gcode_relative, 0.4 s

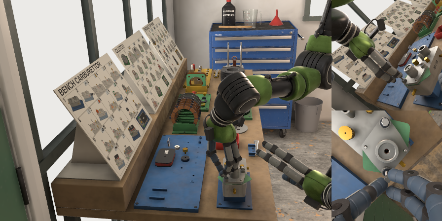R 492 43 102, -8 4 -100, -64 77 8, 0, tips 0 -7 146, 12 10 147, -12 6 146. L 380 137 163, 56 -83 6, -51 -40 -76, 126, tips 0 75 145, 12 -74 147, -12 -74 147. Base. Camera 622 869 608, 1 -93 -37, -100 1 -6

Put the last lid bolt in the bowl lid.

T1 G91 G1 X-0.2 Y1.1 Z-3.1
